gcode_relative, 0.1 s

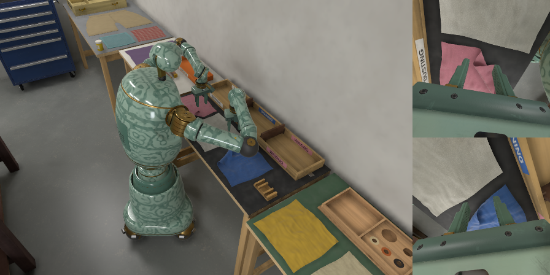R 424 -208 103, 0 -1 -100, 94 -35 0, 46. L 376 68 112, 0 1 -100, -100 -2 0, 46. Base. Camera -321 -1174 1155, 37 63 -68, 86 -50 1

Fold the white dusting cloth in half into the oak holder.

T1 G91 G1 X-10.7 Y4.9 Z-0.6 A0.0 B-0.2 C3.8 S46.1
T2 G91 G1 X-1.6 Y-6.1 Z-2.0
